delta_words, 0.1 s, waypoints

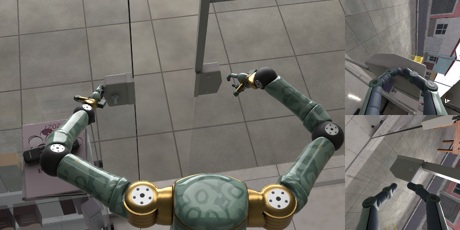R 223 1498 1065, -47 76 45, -66 -64 39, 14, tips 0 -13 96, 0 12 97. L -197 1573 1080, 24 46 85, 13 -89 44, 2, tips 0 6 96, 0 -7 96. Camera 2676, 2 85 53, 100 -2 0

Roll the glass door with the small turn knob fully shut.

R right 15 down 14 away 21 tipaway 4 cw 5 tipleft 6 open 1t500500500i500500500 L right 19 away 5 tipnear 4 cw 1 tipleft 1 open 10t500510504i500500501
